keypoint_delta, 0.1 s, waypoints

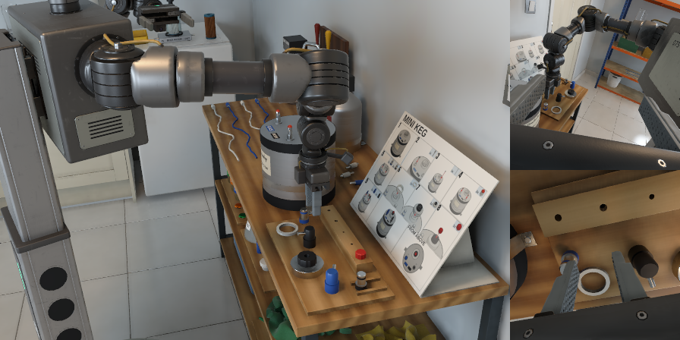R 110 749 1272, 0 100 0, 24 0 -97, 40. L -252 346 1613, 47 11 -87, -87 -7 -48, 110. Camera 833, -2 45 89, 100 5 0

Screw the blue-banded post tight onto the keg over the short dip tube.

R480520540512500502488500498 L500500500501500500500500501
